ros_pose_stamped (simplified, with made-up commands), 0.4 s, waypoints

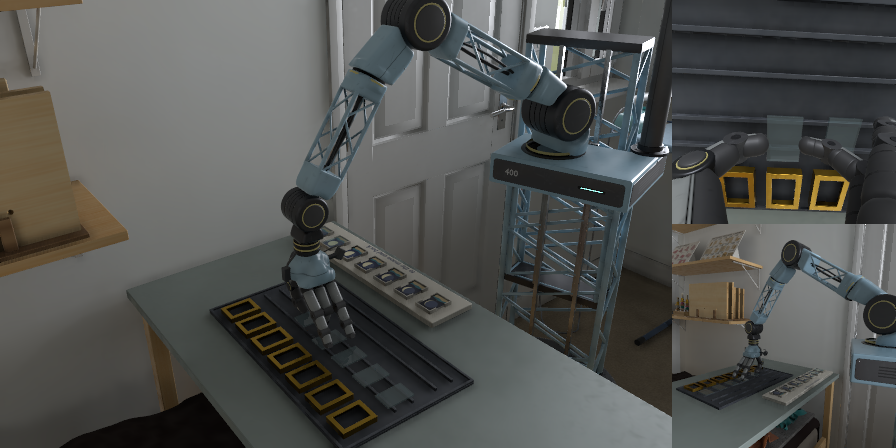R 717 -281 33, 0 0 -100, 28 96 0, 36, tips 0 -31 158, 30 117 164, 0 28 160, -30 118 162. Base. Camera 1634 594 882, -68 -59 -43, -64 77 -3
pose: {position: {x: 0.7170, y: -0.2808, z: 0.0331}, orientation: {x: 0.140, y: 0.990, z: -0.001, w: 0.001}}
gripper: {position: 0.0356}
thumb: {thumb_x: 0.0000, thumb_y: -0.0307, thumb_z: 0.1581}
index: {index_x: 0.0303, index_y: 0.1170, index_z: 0.1637}
middle: {middle_x: 0.0000, middle_y: 0.0282, middle_z: 0.1605}
ring: {ring_x: -0.0303, ring_y: 0.1177, ring_z: 0.1622}
base: {forward: 0.0000, left: 0.0000, turn_left: 0.000}

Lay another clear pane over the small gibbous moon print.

pose: {position: {x: 0.6332, y: -0.3149, z: 0.0780}, orientation: {x: 0.136, y: 0.991, z: 0.010, w: 0.011}}
gripper: {position: 0.0321}
thumb: {thumb_x: 0.0000, thumb_y: -0.0292, thumb_z: 0.1577}
index: {index_x: 0.0303, index_y: 0.1163, index_z: 0.1633}
middle: {middle_x: 0.0000, middle_y: 0.0267, middle_z: 0.1593}
ring: {ring_x: -0.0303, ring_y: 0.1156, ring_z: 0.1639}
base: {forward: -0.0001, left: 0.0000, turn_left: 0.000}
